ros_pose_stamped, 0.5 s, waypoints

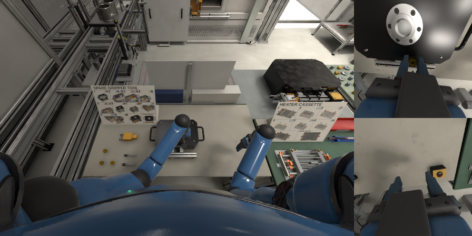R 367 -400 132, 0 0 -100, 0 -100 0, 65. L 426 -27 127, 0 0 -100, -9 -100 0, 25. Base. Head 0 58. Camera 99 0 906, 53 0 -85, 0 -100 0
right_pose: {position: {x: 0.3667, y: -0.4000, z: 0.1316}, orientation: {x: -1.000, y: 0.002, z: 0.000, w: 0.002}}
right_gripper: {position: 0.0647}
left_pose: {position: {x: 0.4261, y: -0.0266, z: 0.1268}, orientation: {x: -0.999, y: 0.046, z: -0.001, w: 0.002}}
left_gripper: {position: 0.0250}
base: {forward: 0.0000, left: 0.0000, turn_left: 0.000}
head: {pan: -0.002, tilt: 1.012}

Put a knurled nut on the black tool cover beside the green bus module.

right_pose: {position: {x: 0.3658, y: -0.3996, z: 0.1320}, orientation: {x: -1.000, y: 0.002, z: 0.000, w: 0.002}}
left_pose: {position: {x: 0.4319, y: -0.1086, z: 0.1248}, orientation: {x: -0.994, y: 0.107, z: 0.000, w: 0.000}}
left_gripper: {position: 0.0120}
base: {forward: -0.0002, left: 0.0001, turn_left: 0.000}
head: {pan: 0.000, tilt: 1.013}
